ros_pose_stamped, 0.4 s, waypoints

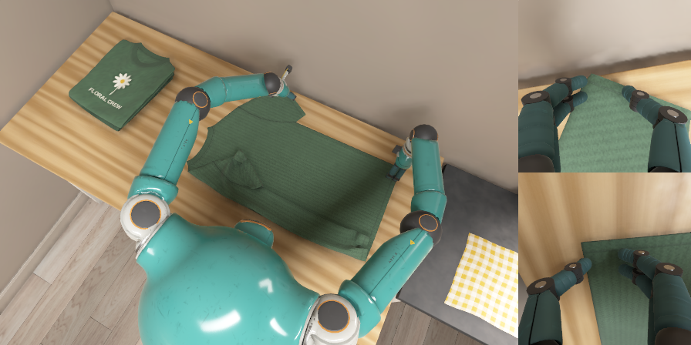R 643 -279 833, 0 -1 -100, -100 0 0, 34, tips 0 -26 146, 12 25 147, -12 26 146. L 751 211 838, 58 1 -82, -18 -97 -14, 44, tips 0 31 146, 12 -30 147, -12 -30 147. Base. Camera -10 -95 1958, 34 18 -92, 48 -88 0
right_pose: {position: {x: 0.6434, y: -0.2792, z: 0.8328}, orientation: {x: 0.706, y: -0.708, z: 0.003, w: 0.003}}
right_gripper: {position: 0.0340}
right_thumb: {thumb_x: 0.0000, thumb_y: -0.0258, thumb_z: 0.1455}
right_index: {index_x: 0.0115, index_y: 0.0249, index_z: 0.1467}
right_middle: {middle_x: -0.0115, middle_y: 0.0257, middle_z: 0.1465}
left_pose: {position: {x: 0.7514, y: 0.2114, z: 0.8378}, orientation: {x: -0.947, y: 0.106, z: -0.301, w: 0.039}}
left_gripper: {position: 0.0443}
left_thumb: {thumb_x: 0.0000, thumb_y: 0.0312, thumb_z: 0.1455}
left_index: {index_x: 0.0115, index_y: -0.0300, index_z: 0.1467}
left_middle: {middle_x: -0.0115, middle_y: -0.0304, middle_z: 0.1465}
base: {forward: 0.0000, left: 0.0000, turn_left: 0.000}

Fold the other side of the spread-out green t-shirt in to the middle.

right_pose: {position: {x: 0.6458, y: -0.2788, z: 0.8181}, orientation: {x: 0.706, y: -0.708, z: 0.004, w: 0.003}}
right_gripper: {position: 0.0338}
right_thumb: {thumb_x: 0.0000, thumb_y: -0.0257, thumb_z: 0.1455}
right_index: {index_x: 0.0115, index_y: 0.0247, index_z: 0.1467}
right_middle: {middle_x: -0.0115, middle_y: 0.0259, middle_z: 0.1465}
left_pose: {position: {x: 0.7516, y: 0.2124, z: 0.8214}, orientation: {x: -0.947, y: 0.106, z: -0.301, w: 0.039}}
left_thumb: {thumb_x: 0.0000, thumb_y: 0.0306, thumb_z: 0.1455}
left_index: {index_x: 0.0115, index_y: -0.0295, index_z: 0.1467}
left_middle: {middle_x: -0.0115, middle_y: -0.0306, middle_z: 0.1465}
base: {forward: 0.0001, left: -0.0002, turn_left: 0.000}
